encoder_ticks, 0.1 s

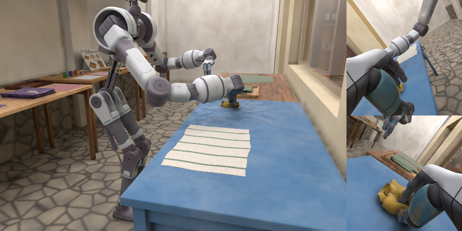R joints 64 27 -52 82 101 -60 -66, 703 50 848, -1 40 -92, -2 92 40, 9, tips 21 40 153, 30 71 155, 5 68 155. L joints 19 54 3 115 111 -74 -63, 508 291 963, 7 -41 -91, -14 90 -42, 52, tips 21 -22 153, 30 -94 155, 6 -95 154. Torso joints 496. Base. Camera 801 -1694 1272, -26 93 -28, 97 26 -2
2777,2354,1455,2980,3193,1368,1303,9,21,40,153,30,71,155,5,68,155,2263,2664,2081,3352,3313,1207,1328,52,21,-22,153,30,-94,155,6,-95,154,496,0,0,2048

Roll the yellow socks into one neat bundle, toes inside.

2857,2357,1377,3021,3100,1346,1432,0,22,49,151,29,64,153,5,66,153,2262,2664,2083,3353,3314,1207,1327,52,21,-22,153,30,-95,155,6,-95,155,497,0,0,2048
